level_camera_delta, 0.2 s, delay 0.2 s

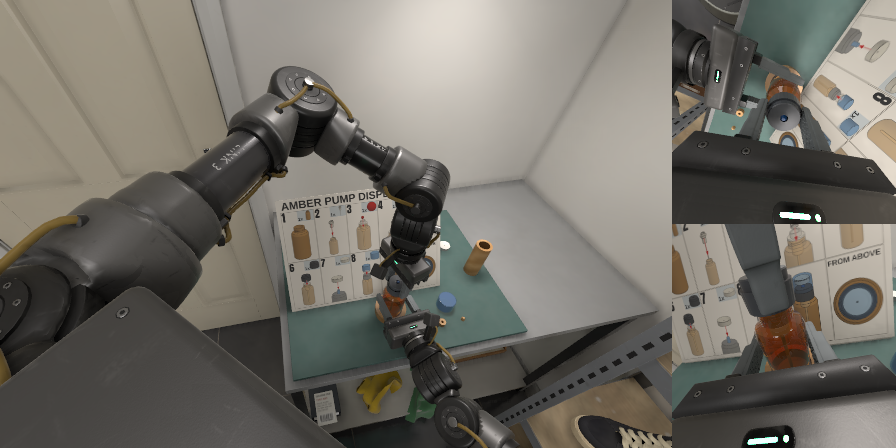R 142 659 384, -28 13 95, 96 0 28, 55. L 143 593 377, 0 100 1, -48 0 88, 45. Base. Head 33 46. Camera 739, 0 72 70, 100 0 0

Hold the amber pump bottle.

R500500500500500500494 L500508500500500500490 B500500500
